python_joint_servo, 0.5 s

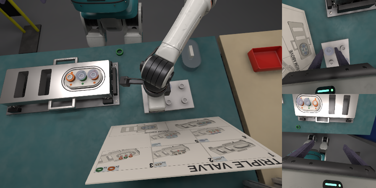R joints 145 47 -105 119 -45 96 -110, 300 -180 1119, 0 0 -100, 0 -100 0, 128. L joints 104 31 -115 66 -72 79 -54, 583 253 896, 0 0 -100, -99 -10 0, 50. Torso joints 325. Base. Camera 751 232 1476, -33 -4 -94, -3 100 -4
right.servo_j([2.539, 0.813, -1.835, 2.077, -0.786, 1.672, -1.927])
right.gripper.move(0.128)
left.servo_j([1.811, 0.547, -2.008, 1.154, -1.250, 1.377, -0.937])
left.gripper.move(0.050)
torso.move(0.325)
base.move(0.000, 0.000, 0.000)

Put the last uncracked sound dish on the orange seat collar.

left.servo_j([1.818, 0.547, -2.005, 1.153, -1.247, 1.387, -0.938])
left.gripper.move(0.036)
